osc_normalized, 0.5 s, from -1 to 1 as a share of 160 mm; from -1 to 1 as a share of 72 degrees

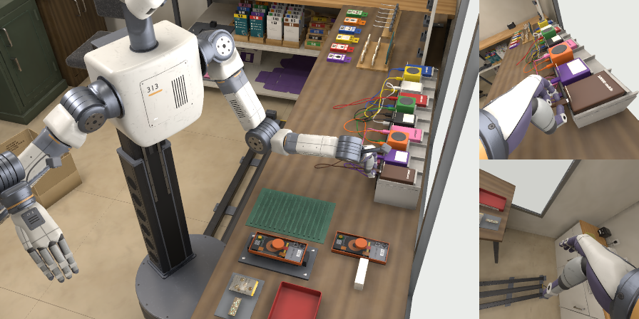R 359 -479 372, 0 0 -100, 100 0 0, 96, tips 15 -12 123, 21 106 124, 4 106 125, -13 107 122, -28 104 102. L 532 474 95, 27 19 -94, 48 -87 -4, 2, tips 18 -34 106, 18 -58 108, 6 -45 63, -10 -43 56, -22 -41 51. Base. Camera 1174 -596 1237, -59 47 -66, 67 74 -6

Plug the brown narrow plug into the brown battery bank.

[0.000, 0.000, 0.000, 0.000, 0.000, 0.000, -1.00, 0.000, 0.000, 0.000, 0.000, 0.000, 0.000, 0.000, 0.000, 0.000, 0.000, 0.000, 0.000, 0.000, 0.000, 0.000, 0.010, -0.003, 0.000, -0.043, -0.004, 0.039, 1.00, 0.006, -0.063, -0.050, 0.013, 0.056, -0.050, 0.000, 0.000, -0.002, 0.000, 0.000, 0.000, 0.000, 0.000, 0.000, 0.000, 0.000, 0.000]
